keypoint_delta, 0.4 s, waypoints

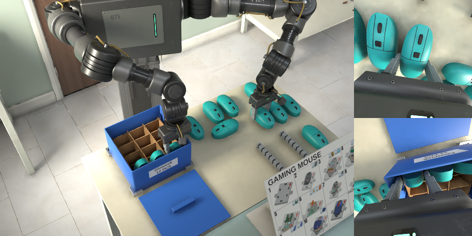R -31 1141 916, -1 100 1, -86 0 -52, 57. L 326 1226 1160, -1 100 0, -85 -1 -53, 60. Base. Camera 2078, -2 73 68, 100 2 0

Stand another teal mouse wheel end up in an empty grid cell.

R492440498522495491510505517 L491421492479491517477505475 B500500500
